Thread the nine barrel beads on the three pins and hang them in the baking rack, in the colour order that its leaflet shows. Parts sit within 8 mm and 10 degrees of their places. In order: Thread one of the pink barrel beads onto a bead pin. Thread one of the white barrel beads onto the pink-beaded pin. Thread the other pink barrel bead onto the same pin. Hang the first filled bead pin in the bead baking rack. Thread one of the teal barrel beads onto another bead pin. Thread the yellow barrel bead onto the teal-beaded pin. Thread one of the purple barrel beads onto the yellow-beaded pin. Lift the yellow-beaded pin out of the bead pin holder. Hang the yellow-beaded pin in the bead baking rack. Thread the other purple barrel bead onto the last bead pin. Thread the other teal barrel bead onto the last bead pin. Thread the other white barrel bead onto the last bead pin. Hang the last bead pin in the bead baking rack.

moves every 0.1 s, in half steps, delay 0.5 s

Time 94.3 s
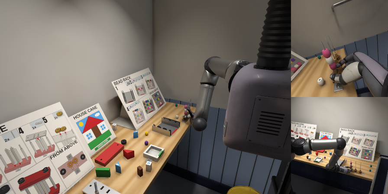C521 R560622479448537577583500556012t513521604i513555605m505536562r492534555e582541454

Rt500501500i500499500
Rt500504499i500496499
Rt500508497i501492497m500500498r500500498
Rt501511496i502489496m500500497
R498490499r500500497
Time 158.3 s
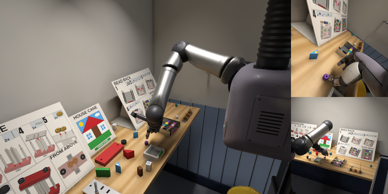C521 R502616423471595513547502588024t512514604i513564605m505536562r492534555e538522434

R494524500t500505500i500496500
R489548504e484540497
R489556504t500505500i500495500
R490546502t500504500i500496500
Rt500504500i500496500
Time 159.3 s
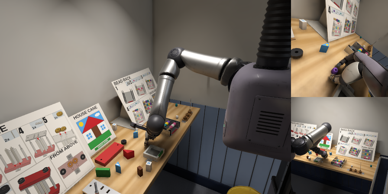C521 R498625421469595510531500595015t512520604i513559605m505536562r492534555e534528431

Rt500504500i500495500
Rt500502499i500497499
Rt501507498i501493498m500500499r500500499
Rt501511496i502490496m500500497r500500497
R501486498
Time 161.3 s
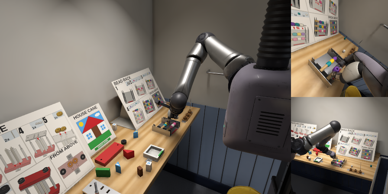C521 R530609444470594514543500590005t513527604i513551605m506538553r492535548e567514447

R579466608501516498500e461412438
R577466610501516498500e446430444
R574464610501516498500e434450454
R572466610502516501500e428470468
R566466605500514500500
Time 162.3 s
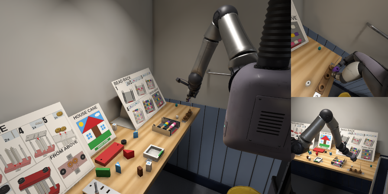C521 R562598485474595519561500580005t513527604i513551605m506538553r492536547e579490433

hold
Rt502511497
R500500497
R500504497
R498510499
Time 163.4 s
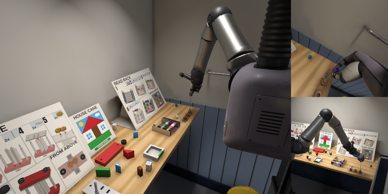C521 R571594499475595521565500576005t513527604i513551605m506538553r492536547e573490433

R498584499
R501584498
R501566498
R500542497
R500520497
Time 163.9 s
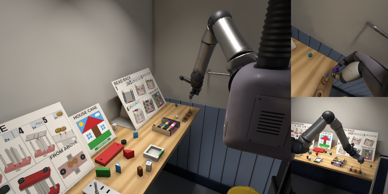C521 R571600499475595521565500576005t513527604i513551605m506538553r492536547e576494437

R500508497
hold
hold
hold
Rt501509498i501492498
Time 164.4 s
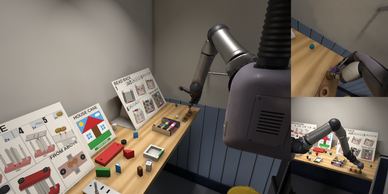C521 R571615500476595521565500576005t513527604i513551605m506538553r492536547e580506445

R498500499t500503499i500497499
R498498499t500499500i500501500
R500494497t500498500i500502500
R506474492t500497500i500503500
R511450491500502500500t500496500i500504500
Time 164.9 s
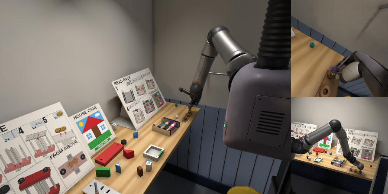C521 R571617499475595521565500576005t513527604i513551605m506538553r492536547e580508446

R506418500502508501500t500490500i500510500m500499504r500499504
R496400515502516501500t500491500i500509500m500499506r500498505
R477412543503526503500m500499506r500498506e404460453
R456444570506532502500m500500505r500499504e402502477
R442498587505532504500r500500503e433550517
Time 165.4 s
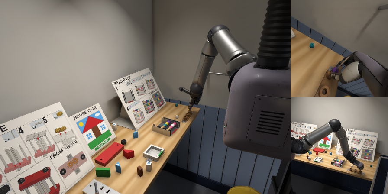C521 R571615499475595521565500576009t513524604i513554605m506538553r492536547e580507446

R438542592505532504500t500499500e467586545
R445570587502530504500m500500501e489612559
R452580582502530504500
R459572570503526503500
R469558555503520503500
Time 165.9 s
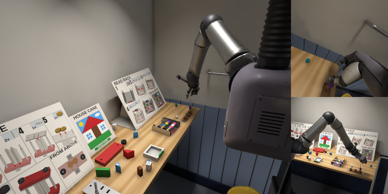C521 R568599507478594527576499565023t513515604i513564605m506536561r492534554e568497437

R483536535503514503500
hold
hold
hold
R500498497
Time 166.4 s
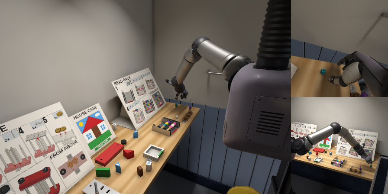C521 R558612524482593532586500550024t513514604i513564605m506536562r492534555e563518447

hold
R499512502t500505500i500495500
R496536507
R495550512t500505500i500495500
R495550512t500504500i500495500
R496534507t500504500i500495500
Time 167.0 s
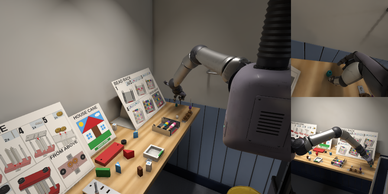C521 R555617528483592534589500545024t513514604i513564605m506536562r492534555e563527449

R499518502t500504500i500495500
Rt500504500i500495500
Rt500504500i500495500
Rt500504500i500495500
Rt500501500i500499500
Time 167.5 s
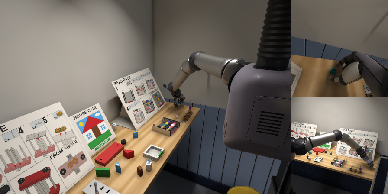C521 R555623530483592534589500545016t513519604i513559605m506536562r492534555e562536450

Rt500505498i501495498
Rt500509497i501491496m500500498r500500498
Rt501512497i502489496m500500497
Rt501511497r500500498
R500494497m500500497r500500498
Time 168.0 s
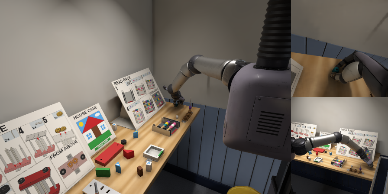C521 R554626531483592534589500545007t513524605i513552606m506536562r492534555e561539450

R500478497r500500498
R502456494m500500497r500500498
R510430479500504500500
R519416459500510500500t502510497m500500497r500500498e510398488
R529414438500514500500
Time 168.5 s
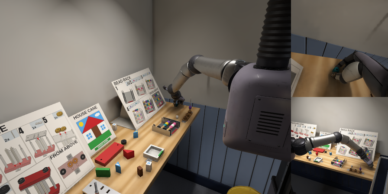C521 R554626531483592534589500545005t512526604i514550605m506537560r492534553e561539450

R539420423500518500500
R545426412498520499500m500501498r500501498
R548432407498524499500
R549434405500524497500
R546438408501522498500e504416451
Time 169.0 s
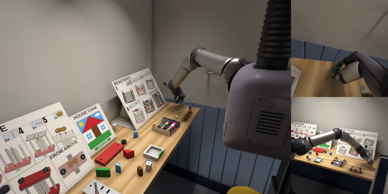C521 R555617528483592534590500543005t512526604i514550605m506537556r492534550e563528449

R540446419500518500500r499501499e505430454
R531458435500516500500
R521474457498510499500
R510486479
hold
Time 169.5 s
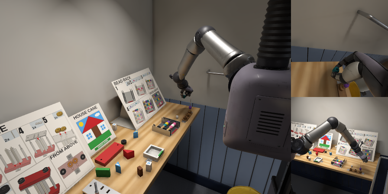C521 R563604513487592536595501532005t513526604i514550605m506538553r492535548e565505442

hold
hold
hold
R501502498
R501506498
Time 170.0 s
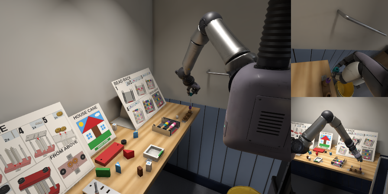C521 R571594499492592537598500521005t513526604i514550605m506538553r491536547e566495435

R501512498
R501514498
R501520498
R501528498
R500540497
R500550497
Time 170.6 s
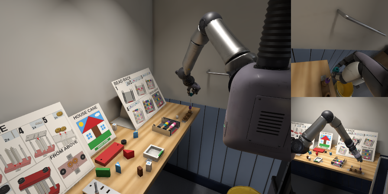C521 R571595499492593537598500521005t513526604i514550605m506538553r491536547e566495435

R498556499t503510497
R498556499
R500546497
R500532497
R500518497
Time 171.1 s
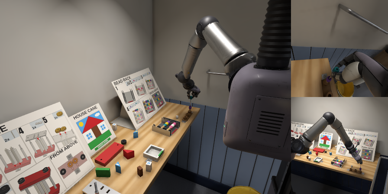C521 R571601499492593537598500521005t513526604i514550605m506538553r491536547e564498437

hold
hold
hold
hold
Rt500505499i500495499
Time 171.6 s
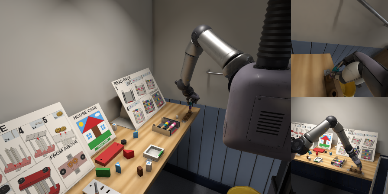C521 R571611499492593537598500521005t514526604i514550605m506538553r491536547e561506441

Rt499500500i500499500
Rt500498500i500501500
R501494496t500497500i500502500
R502476486t501497500i500504500
R501458474500498500500t500493500i500509500m500500502r500499502
R495460462498486499500t499492500i499511500m500500505r501498505
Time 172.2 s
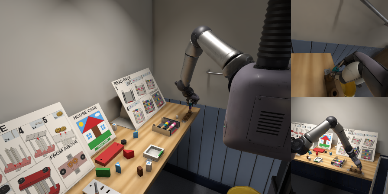C521 R571612499492593537598500521006t514526604i514551605m506538553r491536547e560507441

R489476454497472497500r501498505
R483496449495462496500t499496500m499500505r500499505
R477510447495456496500m499499504r500500504
R474516447495454496500m500499504
R472518453495452496500
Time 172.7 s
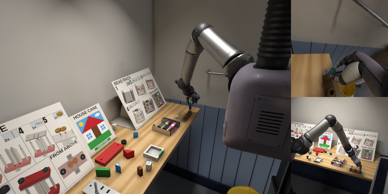C521 R571608497492593537598500522016t514519604i513558606m506538554r491535548e561504440

R470518461494452495500r500500501
R466518472494452495500
R460518482495452496500
R457520489494452498500
R452522498495452496500
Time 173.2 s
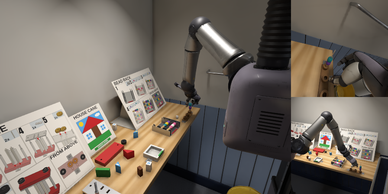C521 R567608488485594532589499545024t513514604i513564606m505537561r492534555e555499434

R449522504495452496500
R448522511495452496500
R452520514495456496500
R465512510497470497500
R482506506498484499500
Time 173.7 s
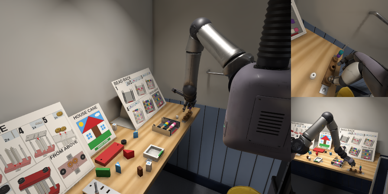C521 R559612482478595521566499575024t513514604i513564606m506536562r492534555e556500435

R494500500
hold
hold
R494524500t499504500i500495500
R492548504t499505500i500494500
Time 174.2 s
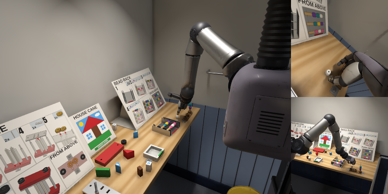C521 R550617484477597511542500591024t513514604i513564606m506536562r492534555e558504438

R490554505t500505500i500494500
R493544505t500504500i500494500
R494526500t500504500i500494500
Rt500504500i500494500
Rt500504500i501493500
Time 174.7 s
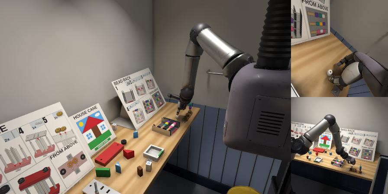C521 R549619484476597510539500592021t513516604i513562606m506536562r492534555e558505439

R501500498t500504500i501493500
Rt500504500i501493500
Rt500504499i500495498
Rt500508497i501491496m500500498r500500498
Rt501512496i502489495m500500497
